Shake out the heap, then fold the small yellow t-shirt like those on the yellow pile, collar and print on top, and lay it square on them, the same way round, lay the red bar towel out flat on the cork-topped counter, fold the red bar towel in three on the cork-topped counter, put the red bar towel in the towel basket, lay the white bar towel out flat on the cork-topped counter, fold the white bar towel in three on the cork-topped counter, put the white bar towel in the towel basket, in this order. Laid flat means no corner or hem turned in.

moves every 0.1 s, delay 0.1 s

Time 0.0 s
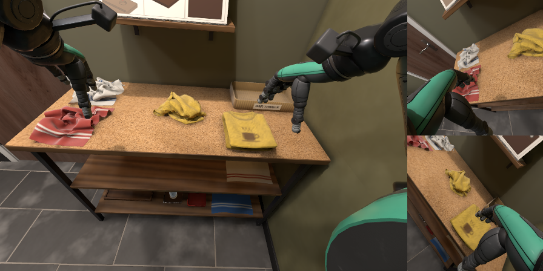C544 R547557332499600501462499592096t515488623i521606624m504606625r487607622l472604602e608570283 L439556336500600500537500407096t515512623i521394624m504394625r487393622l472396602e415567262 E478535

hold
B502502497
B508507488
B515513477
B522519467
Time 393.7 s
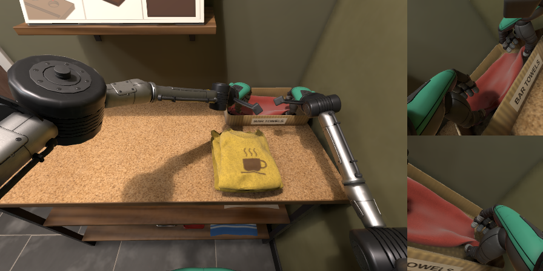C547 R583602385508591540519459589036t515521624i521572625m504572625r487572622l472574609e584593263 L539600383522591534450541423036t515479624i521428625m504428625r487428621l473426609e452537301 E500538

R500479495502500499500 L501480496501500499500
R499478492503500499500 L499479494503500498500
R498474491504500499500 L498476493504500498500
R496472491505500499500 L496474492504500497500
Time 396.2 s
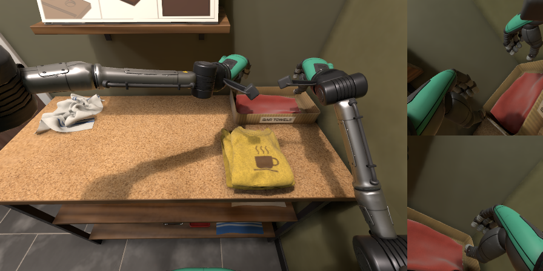C547 R576573376512581558516441579036t515521624i521572625m504572625r488572622l472574609e584595260 L531572375532581550456559432036t515479624i521428625m504428625r487427622l473426609e429530299 E500538

B490543500
B489547500
B488551501
B487554501
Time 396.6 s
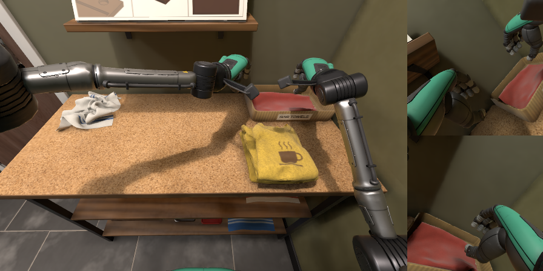C547 R576573376512581558516441579036t515521624i521572625m504572625r488572622l472574609e585595260 L531572375532581550456559432036t515479624i521428625m504428625r487427622l473426609e429530299 E500538

B486557500
B486559500
B486560500
B486561500
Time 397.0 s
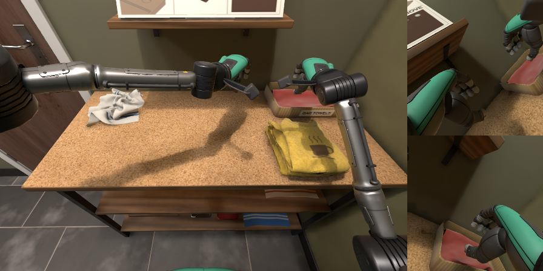C547 R576573376512581558516441579036t515521624i521572625m504572625r488572622l472574609e585595260 L531572375532581550456559432036t515479624i521428625m504428625r487427622l473426609e429530299 E500538

B486561500
B486561501
B486560501
B486558500
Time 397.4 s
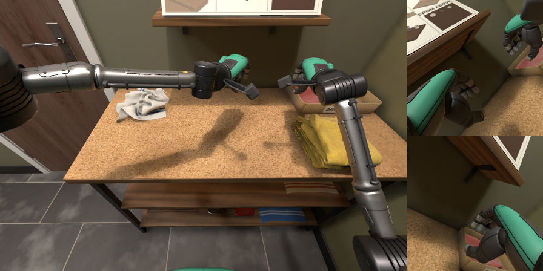C547 R576573376512581558516441579036t515521624i521572625m504572625r488572622l472574609e582595259 L531572375532581550456559432036t515479624i521428625m504428625r487427622l473426609e426530298 E500538

B486556500
B487553500
B488550500
B489546501
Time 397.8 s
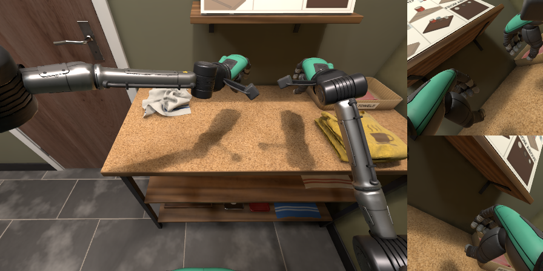C547 R576573376512581558516441579036t515521624i521572625m504572625r488572622l472574609e583595260 L531572375532581550457559432036t515479624i521428625m504428625r487427622l473426609e427530298 E500538

B490542501
B492538500
B493533500
B493527500
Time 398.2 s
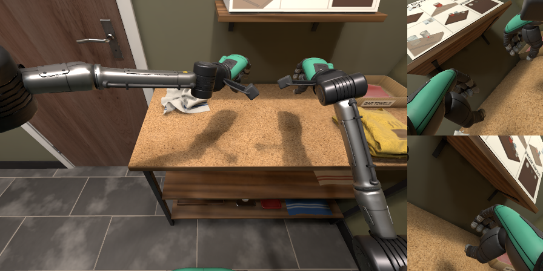C547 R576573376512581558516441579036t515521624i521572625m504572625r488572622l472574609e584595260 L531572375532581550457559432036t515479624i521428625m504428625r487427622l473426609e428530299 E500538

B494521500
B496516500
B498510500
hold
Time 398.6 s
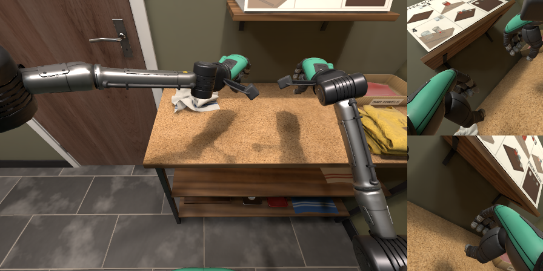C547 R576573376512581558516441579036t515521624i521572625m504572625r488572622l472574609e585595260 L531572375532581550457559432036t515479624i521428625m504428625r487427622l473426609e429530299 E500538

hold
R502501500500500501500
hold
hold
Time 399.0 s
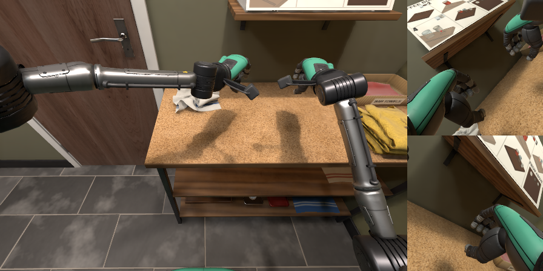C547 R576573376512581558516441579036t515521624i521572625m504572625r488572622l472574609e584595260 L531572375532581550456559432036t515479624i521428625m504428625r487427622l473426609e429530299 E500538

hold
hold
hold
R490502502497499501500t500503500i500499500r500498500l500498500 L489501499498499501500t500498500r500502500l500502500
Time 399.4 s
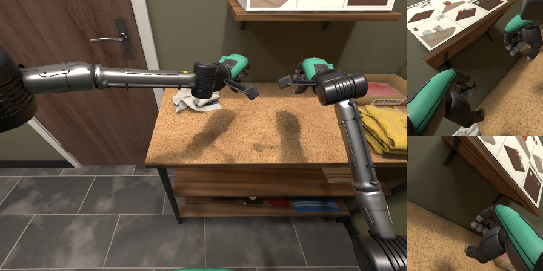C547 R576573376512581558517441579036t515521624i521572625m504572625r488572622l472574609e585595260 L531572375532581550456559432036t515479624i521428625m504428625r487427622l473426609e429530299 E500538

R477504505494497501500t501512498i499494499m500497499 L477503499497498502500t501491499i500503500m500502500
R466507508492495501500t500503500i500498500m500499500 L465505501495497503500t500498500i500501500r500502500
R459510510490494501500t501511498i500494499m500496500 L458507501493496504500t500493499i500503500e477485491
R457513511488494502500t499495501i500501501m500499501 L456508502492495505500t499502500i500501500e479482490
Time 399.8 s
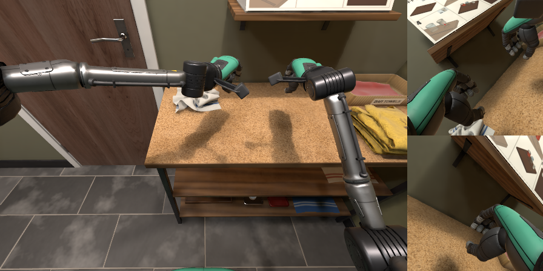C547 R567575378508585552514448584026t516529624i521569625m504570625r488570622l472573609e581593265 L522574375528584547457555428029t516474624i521430625m504430625r487429622l473427609e423528297 E500538

R458514511488494502500 L457509503492495505500e482483490
R459515511489494501500t499493501m500501500 L458510505491496505500
R459516511489493501500i500501500 L459511506491496504500i500499500
R459517512488493501500e489483522 L460512508491496504500
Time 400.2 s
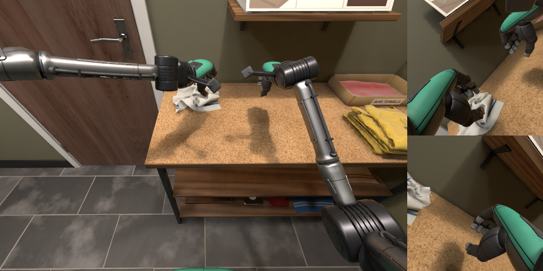C547 R546583383502594535506465594030t515524624i521569626m504569625r488570622l472573609e570588277 L501579376518591536459541419030t515475624i521431625m504430625r487430622l473427609e414521292 E500538

R460519512488493500500e495478524 L461513510490496505500
R463521513489493500500e497475523 L462514512490496505500e499490497
R463522513489493500500e495471523 L463515512490496505500e498500499
R464524513489493500500e486472522 L463517513489495505500e498510502
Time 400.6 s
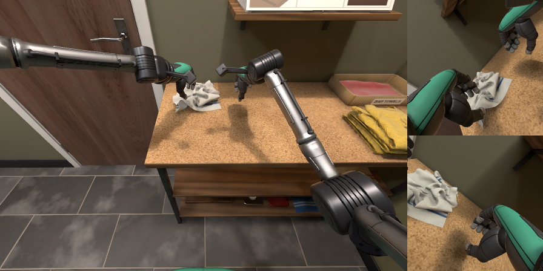C547 R528592388500599517495483598031t515524624i521570626m504570625r488570622l472573609e568577287 L484586380510597523462526411030t515475624i521430625m504430625r487430622l473427609e412517290 E500538

R465525512489493500500e474476519 L464518514489496505500e499517504
R471522510491494500500e472481514 L472516512491497504500
R479516507494496500500 L480512508493498503500
R490508504 L491505504
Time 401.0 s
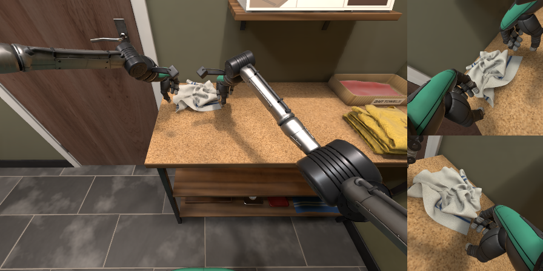C547 R515602392501600501485499599031t515524624i521570626m504570625r488570622l472573609e557568293 L470593385504600509465509407030t515475624i521430625m504430625r487430622l473427609e413523292 E500538

R497502501
hold
R500499499500500500500
hold
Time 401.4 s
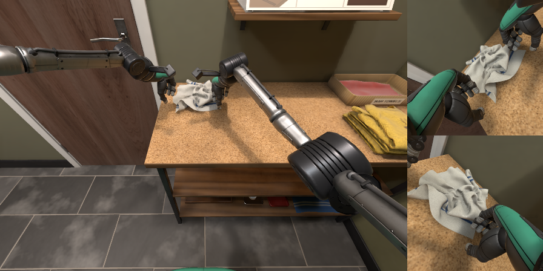C547 R513603393500600500485500599031t515524624i521570626m504570625r488570622l472573609e555567294 L468594385502600507465507407030t515475624i521430625m504430625r487430622l473427609e413524292 E500538

hold
R500502501
R500504502
R499507503
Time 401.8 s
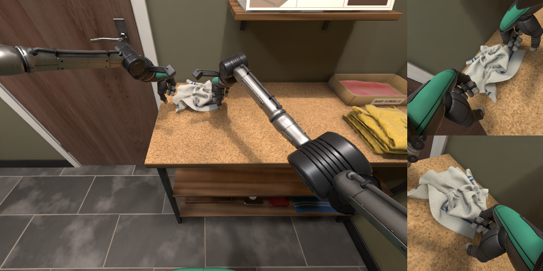C547 R513604393500600500485500599031t515524624i521570626m504570625r488570622l472573609e555567294 L468594385502600507465507407030t515475624i521430625m504430625r487430622l473427609e413524292 E500538

R499509504
R499509505
R499509504
R499510503
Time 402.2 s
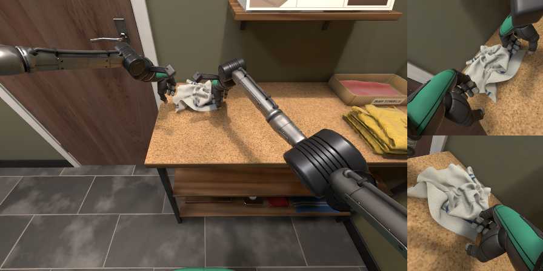C547 R513608395500600500485500599031t515524624i521570626m504570625r488570622l472573609e553566294 L468594385502600507465507407030t515475624i521430625m504430625r487430622l473427609e413524292 E500538

R500510503
R500507503
R499505502
hold
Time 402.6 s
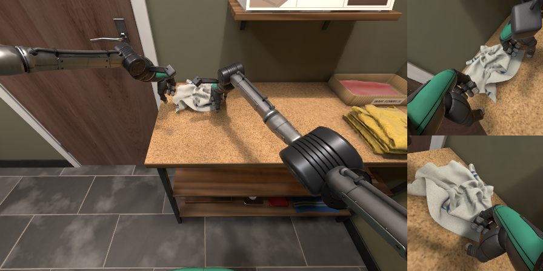C547 R512611397500600500485500599030t515524624i521569625m504570625r488570622l472573609e551565295 L468594385502600507465507407030t515475624i521430625m504430625r487430622l473427609e413524292 E500538

hold
hold
R503502498
R506502495i501502500
R509502493
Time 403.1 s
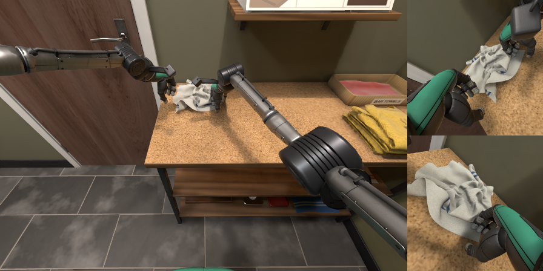C547 R512612397500600501485499599030t515524624i521569625m504569625r488570622l472573609e551565295 L468594385502600507465507407030t515475624i521430625m504430625r487430622l473427609e413524292 E500538

R510502492499501500500
R511502492
R511502491499501500500
R512502491i499499500
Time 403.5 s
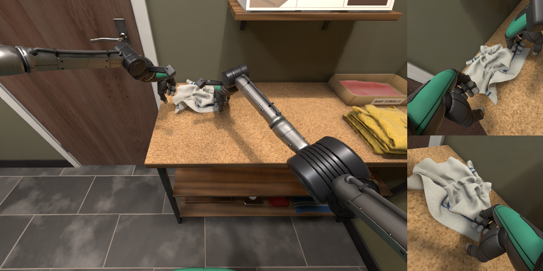C547 R517612393500600501485499599031t515524624i522571625m504570625r488570622l472573609e558571292 L468594385502600507465507407030t515475624i521430625m504430625r487430622l473427609e413524292 E500538

R512502491499501500500
R511502491499502500500
R511502491m500500501
R511502491499501500500
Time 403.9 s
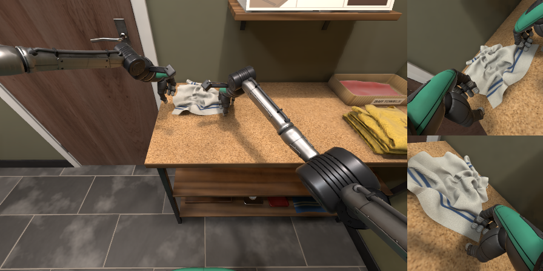C547 R521612390500600501487499599031t515524624i521570625m504570625r488570622l472573609e561574290 L468594385503600507465507407030t515475624i521430625m504430625r487430622l473427609e413524292 E500538

R512502491499501500500
R512502491499502500500
R512502491
R511502491499501500500
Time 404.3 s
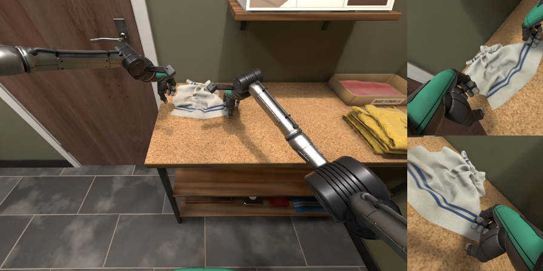C547 R525612387500600501489499599030t515524624i521570625m504569626r488570622l472573609e566577287 L468594385503600507465507407030t515475624i521430625m504430625r487430622l473427609e413524292 E500538

R511502492499502500500
R509502493
R507502495
R504502497m499501500
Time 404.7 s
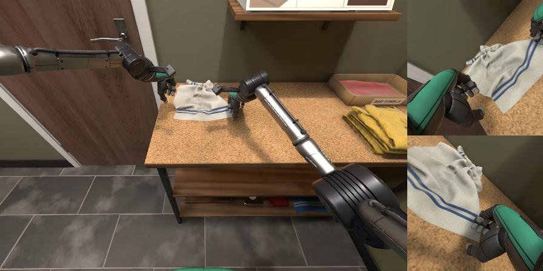C547 R529612383500600501491499600030t515524624i521570625m504569626r488570622l472573609e570580284 L468594385502600507465507407030t515475624i521430625m504430625r487430622l473427609e413524292 E500538

R502502498
hold
Rm500501500
L501500499499499500500
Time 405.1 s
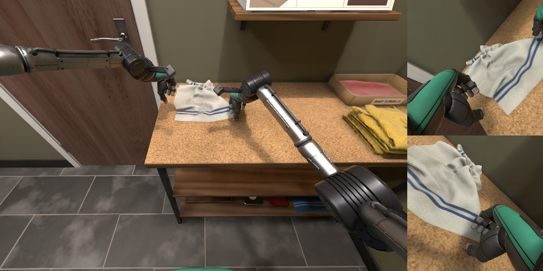C547 R530612383500600500491500600031t515524624i521570625m503570625r488570622l472573609e571580284 L468594385502600507465507407030t515475624i521430625m504430625r487430622l473427609e413524292 E500538

L504503496499497500500
Ri501500500 L509507492499495500500
L513512487498493501500
L516515484497492501500
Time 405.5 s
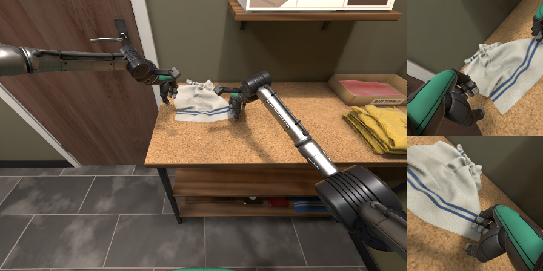C547 R530612383500600500491500600031t515524624i521570625m504570625r488570622l472573609e571580284 L471596383502600506471506405030t515475624i521430625m504430625r487430622l473427609e414523292 E500538

L515515485498492501500
L512515488498492500500
L509514492498494500500e505510504
Rm501500501 L506514496498496500500e504513504
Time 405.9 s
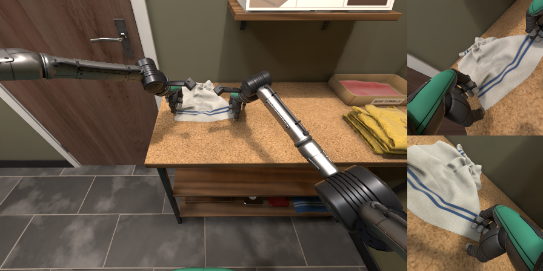C547 R530612383500600500491500600031t515524624i521570625m504570625r488570622l472573609e571580284 L477604377500600502483502401030t515475624i521430625m504430625r487430622l473427609e417524294 E500538

L504513499499496500500
L504513500499497500500
L503512500499497501500
Ri499500501 L502511500
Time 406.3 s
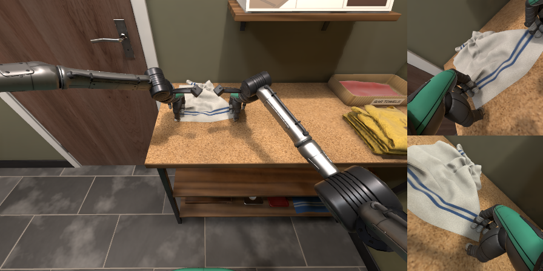C547 R530612383500600500491500600030t515524624i522570625m505569625r488570622l472573609e571580284 L478609376500600500488500401030t515475624i521430625m504430625r487430622l473427609e420528296 E500538

L502508500500499500500
L501506500
Rm499501500
hold
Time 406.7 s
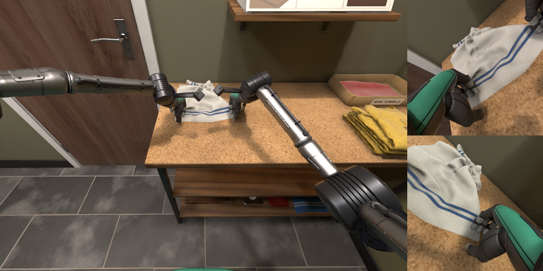C547 R530612383500600500491500600030t515524624i521569626m504569626r488570622l472573609e571580284 L479612376500600500489500401030t515475624i521430625m504430625r487430622l473427609e421530297 E500538

hold
Ri500500499 L500501500
hold
L500501500
hold
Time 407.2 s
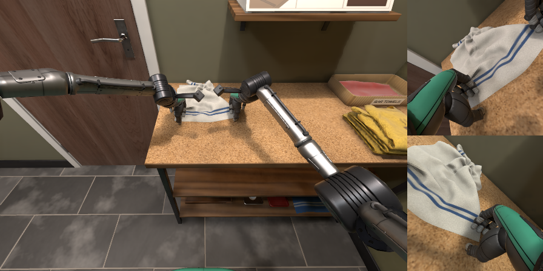C547 R530612383500600500491500600031t515524624i521569625m504570625r488570622l472573609e571580284 L479613376500600500489500401030t515475624i521430625m504430625r487430622l473427609e421530297 E500538

L500500500
hold
Rm501500500
R501501495 L500500496
R501501489 L500500492
R500501484 L500500488
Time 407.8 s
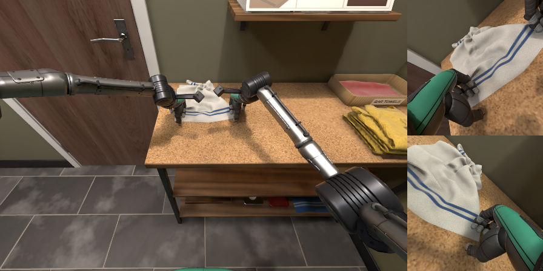C547 R530612382500600500491500600031t515524624i521570625m504570625r488570622l472573609e571580284 L479613375500600500489500401030t515475624i521430625m504430625r487430622l473427609e420530296 E500538

R500501481 L500500484
R501501479500501500500e513508489 L500500482e492493496
R501501479i501500501 L500500482
R501501479m499500501 L500500482
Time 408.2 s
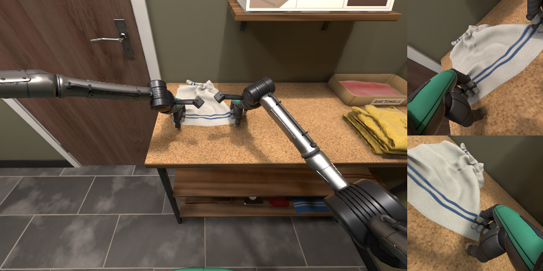C547 R530612374500600501492499600031t515524624i521570625m505570625r488570622l472573609e576584279 L479613368500600501489501401030t515475624i521430625m504430625r487430622l473427609e417528295 E500538

R501501479 L500500482499499500500
R501502479499501499500 L500500482
R500502479i500498500m500499500 L500500482
R500502479i500498499m500499499 L500500482e493496496
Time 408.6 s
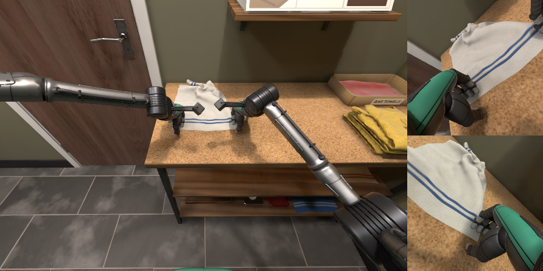C547 R530612364500600501493499600031t515524624i522570626m504570626r488570622l472573609e581588273 L479613360500600500490500400030t515475624i521430625m504430625r487430622l473427609e412526292 E500538

R501502479 L500500482e493497496
R501502479 L500500482500499500500e493498496
R501501479i499499500 L500501482e494497496
R500501479 L500500482
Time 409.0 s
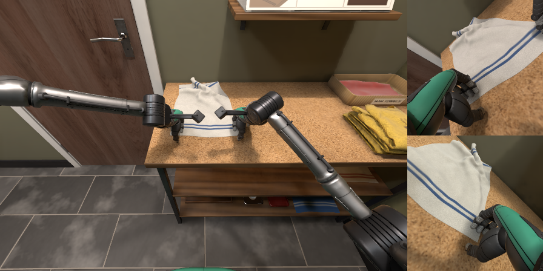C547 R530612356500600501493499600030t515524624i522569625m504569625r488570622l472573609e583590269 L479612353500600501491501400030t515475624i521430625m504430625r487430622l473427609e410525291 E500538

R501501479 L500500482499500500500
R501501479 L500500483499499500500
R500501480 L500500483
R500501480 L500500482
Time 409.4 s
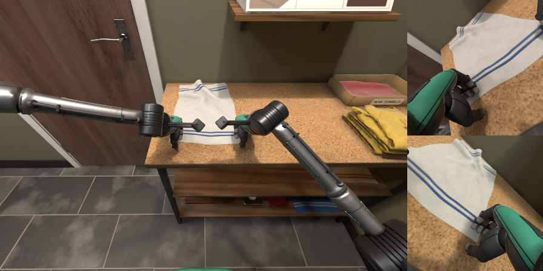C547 R531612347500600501493499600030t515524624i521569625m504569625r488570622l472573609e587592263 L479613345500600500492500400030t515475624i521430625m504430625r487430622l473427609e407525289 E500538

R500501479 L500500482
R500501479 L500500482i500501500e496498497
R501501479 L500500482e496497497
R501501479 L500500482500499500500e496499497
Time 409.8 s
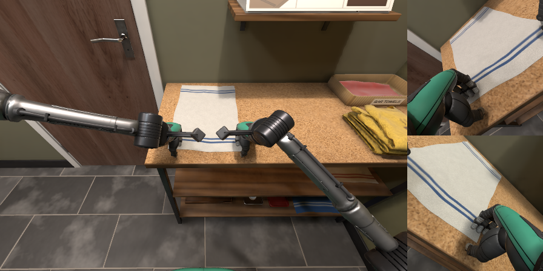C547 R531612339500600501493499600030t515524624i521569625m504569625r488570622l472573609e590593258 L479612337500600501492501400030t515475624i521430625m504430625r487430622l473427609e405525288 E500538

R500501480500501500500 L500501482e495501497
R500502483501501500500 L500501484501500500500e497500498
R500502488502500500500 L500502487502500500500e496503498
R501502494 L500501493502500500500e498502499
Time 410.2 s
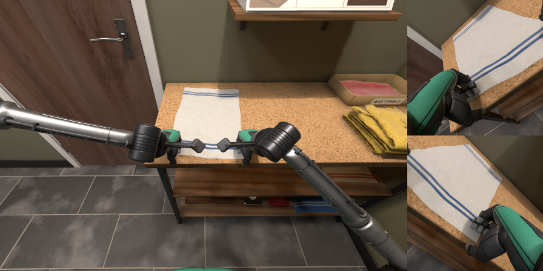C547 R531612331499600503494497600030t515524624i521569625m504569625r488570622l472573609e593594251 L478612330500600503493503400030t515475624i521431625m504430625r487430622l473427609e402525286 E500538

Ri501499499
R500501499
Ri501499500 Li500500501
hold
Rt500497500i500504501m500505501r500503500l500503500 L500500500t500504501i501495501m500497501r500496500l500497500
R500497500t500492500i500510500m500510501r500508500l500507500 L500496500t500510500i501488500m500491500r500491500l500491500
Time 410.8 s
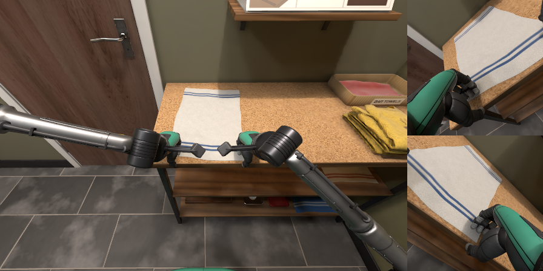C547 R531612330500600504493496600030t515524624i522569625m504569625r488570622l472573609e594594251 L478612329500600504493504400030t515475624i521431626m504430625r487430622l473427609e402525286 E500538

R500492500i500511500r500508500l500507500 L500492500t500515500i501481499m500486500r500488500l500488500
R500488501l500505500 L500488501t500515500i500483499m500485500r500486500l500487500
R499486500501500500500i499501500 L500487501501500500500i499492500r500490500
R499487500504500500500m500500499 L500489500503500500500l500496500
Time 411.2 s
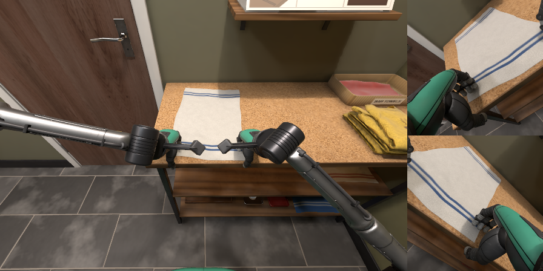C547 R531609330500600503493497600048t515516624i522580625m504579626r488578622l472580609e593593252 L478609329500600504493504400063t515491624i522411625m504414625r487415622l472412609e401523285 E500538

R500489500507500500500 L499491500506500500500l500498500
R500492499511500500500i500499500 L499493501511500499500i500501500
R499493499514500501500 L499496502514500499500
R499496499514500501500 L499498501514500499500e494517498
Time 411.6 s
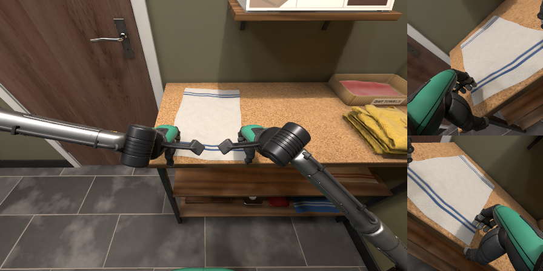C547 R531604330499599516494484598047t515516624i521578625m504578625r488579622l472580609e596593248 L478605330501599516493516402068t515494625i521412626m504412625r487412622l472410609e399525284 E500538

R499498499511500501500 L499499501511500499500
R500500500506500500500 L499500501506500500500
R500500500
hold
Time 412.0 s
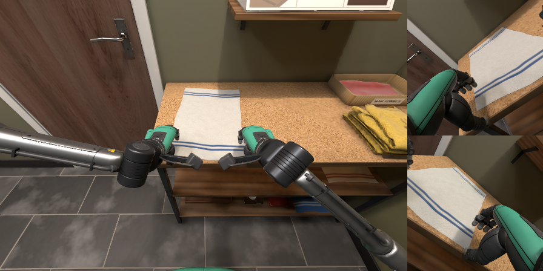C547 R530603331498596529494471595047t515516624i521578625m504578625r488579622l472581609e598593245 L478604331502596529493529405068t515494625i521412626m504412625r487412622l473411609e398529283 E500538

hold
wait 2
R500500501 L499500501
R500500503 L499500503 B498500500
R500500506 L499500505 B495500500
